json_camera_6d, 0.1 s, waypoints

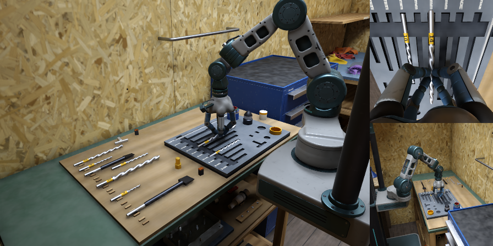R 144 34 1111, 7 89 44, 3 -45 89, 11, tips 0 -15 155, 15 0 155, 0 16 156, -15 0 155. Base. Camera 567, -3 -91 -42
{"arm": {"position": [0.144, 0.034, 1.111], "rotation": [-0.997, 0.044, 0.057, 0.031, -0.446, 0.894], "gripper": 0.011, "thumb": [0.000, -0.015, 0.155], "index": [0.015, 0.000, 0.155], "middle": [0.000, 0.016, 0.156], "ring": [-0.015, 0.000, 0.155]}, "base": [0.000, 0.000, 0.000]}

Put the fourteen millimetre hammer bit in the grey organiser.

{"arm": {"position": [0.145, 0.039, 1.113], "rotation": [-0.997, 0.044, 0.057, 0.032, -0.447, 0.894], "gripper": 0.000, "thumb": [0.000, 0.002, 0.145], "index": [-0.011, 0.000, 0.138], "middle": [0.000, -0.011, 0.138], "ring": [0.011, 0.000, 0.138]}, "base": [0.000, 0.000, 0.000]}
